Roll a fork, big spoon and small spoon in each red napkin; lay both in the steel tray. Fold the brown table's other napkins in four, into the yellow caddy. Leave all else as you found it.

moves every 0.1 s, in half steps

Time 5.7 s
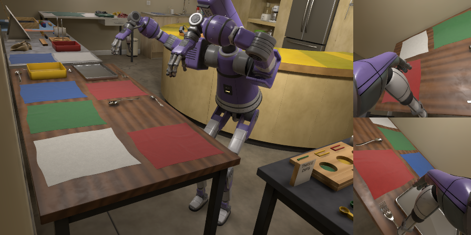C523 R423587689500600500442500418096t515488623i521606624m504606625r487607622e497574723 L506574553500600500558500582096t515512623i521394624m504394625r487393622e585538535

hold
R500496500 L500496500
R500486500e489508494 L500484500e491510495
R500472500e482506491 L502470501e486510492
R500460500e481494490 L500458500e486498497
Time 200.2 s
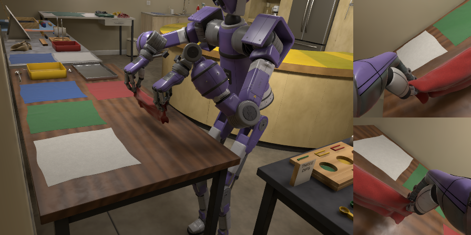C523 R462594541500600500418500443000t514536625i524549625m505550626r490543555e464564626 L493594496500600500582500557000t514465625i524453624m506452625r490457556e569593491

hold
B500499500
hold
B500498500
B500497500
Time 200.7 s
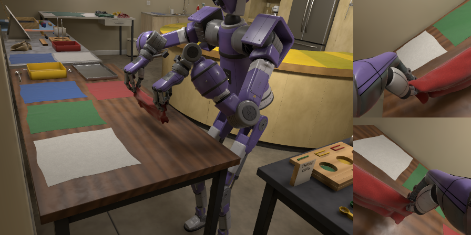C523 R462594541500600500418500443000t514536625i524549625m505550626r490543555e464564627 L493594496500600500582500557000t514465625i524453624m506452625r490457556e568593492

B500497500
B500497500
B500496499
B500496499
B500496500
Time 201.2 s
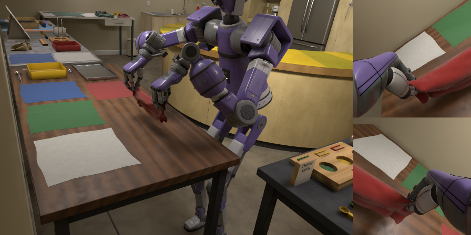C523 R461594543500600500418500443000t514536625i524549625m505550626r490543555e463564628 L492594498500600500582500557000t514465625i524453624m506452625r490457556e567593493

B500496500
B500495500
B500495500
B500495500
B500495500
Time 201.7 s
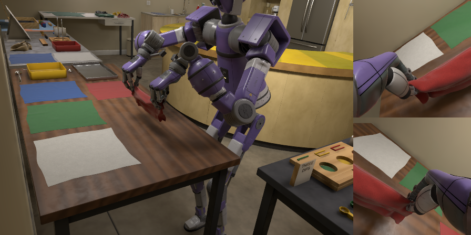C523 R459594545500600500418500443000t514536625i524549625m505550626r490543555e461564630 L490594500500600500582500557000t514465625i524453624m506452625r490457556e566593495

B500495500
B500495499
B500494499
B500494500
B500495500
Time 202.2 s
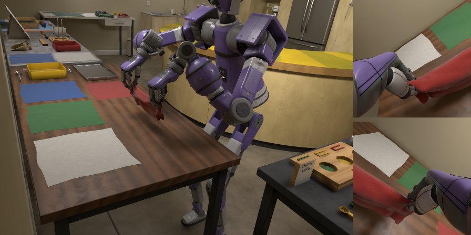C523 R457594548500600500418500443000t514536625i524549625m505550626r490543555e460564633 L488594503500600500582500557000t514465625i524453624m506452625r490457556e564593498

B500495500
B499495500
B499495500
B500495499
B500495499
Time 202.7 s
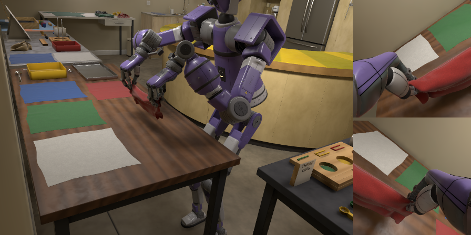C523 R456594550499600500418500443000t514536625i524549625m505550626r490543555e458564635 L487594505500600500582500557000t514465625i524453624m506452625r490457556e562593500

B500496500
B500496500
B500496500
B500497500
B500497500
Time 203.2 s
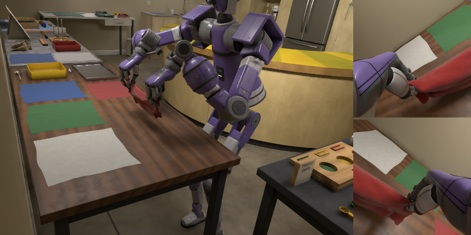C523 R455594552500600500418500443000t514536625i524549625m505550626r490543555e457564637 L486594507500600500582500557000t514465625i524453624m506452625r490457556e561593502

hold
B500498500
hold
B500498500
hold
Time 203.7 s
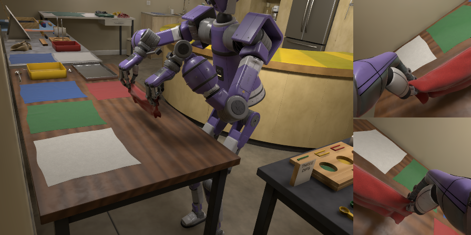C523 R454594553500600500418500443000t514536625i524549625m505550626r490543555e457564638 L485594508500600500582500557000t514465625i524453624m506452625r490457556e560593503

hold
hold
hold
B500499500
B500498500
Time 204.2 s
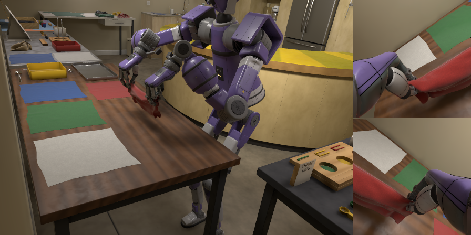C523 R454594553500600500418500443000t514536625i524549625m505550626r490543555e456564638 L485594508500600500582500557000t514465625i524453624m506452625r490457556e560593503

B500498500
B500498500
B500497500
B500497499
B500496499
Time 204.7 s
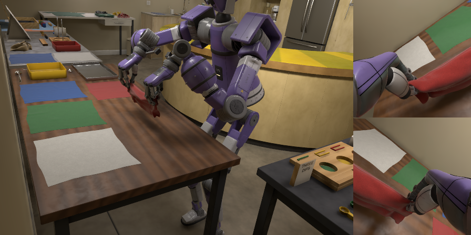C523 R453594554500600500417500444000t514536625i524549625m505550626r490543555e456564640 L484594509500600500582500557000t514465625i524453624m506452625r490457556e559593504

B500496500
B500496500
B500496500
B500495500
B500495500
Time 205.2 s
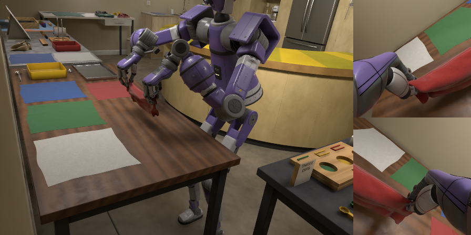C523 R452594556500600500417500444000t514536625i524549625m505550626r490543555e454564642 L483594511500600500582500557000t514465625i524453624m506452625r490457556e558593506

B500495500
B500495500
B500495499
B499495499
B499494500
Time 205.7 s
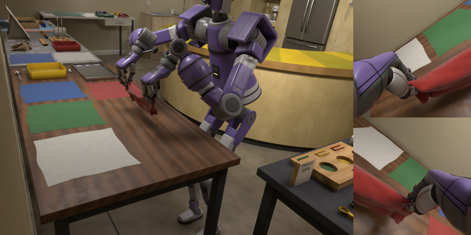C523 R450594559500600500417500444000t514536625i524549625m505550626r490543555e453564644 L481594514500600500582500557000t514465625i524453624m506452625r490457556e556593508

B500494500
B500495500
B500495500
B500495500
B500495499
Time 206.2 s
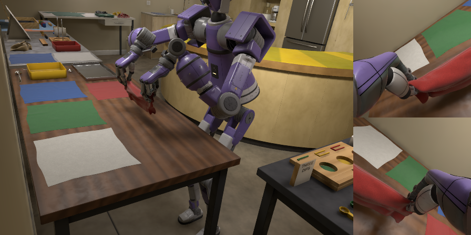C523 R449594561500600500417500444000t514536625i524549625m505550626r490543555e451564647 L480594516500600500582500557000t514465625i524453624m506452625r490457556e555593511

B500495499
B500495500
B500496500
B500496500
B500496500
